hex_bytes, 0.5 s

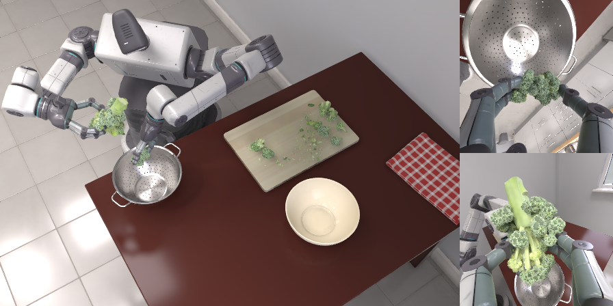R -350 1143 858, 96 26 -10, -13 9 -99, 43, tips 0 -40 145, 12 18 147, -12 23 146. L -273 1379 908, -36 90 -24, -32 -37 -87, 57, tips 0 42 145, 12 -28 146, -12 -36 146. Camera 1587, 1 83 55, 100 -2 0

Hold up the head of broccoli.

85A7E67A37E97D7C78C7680080080080080080080080080085375BC6E7228F399DA9C800800800800800800800800800
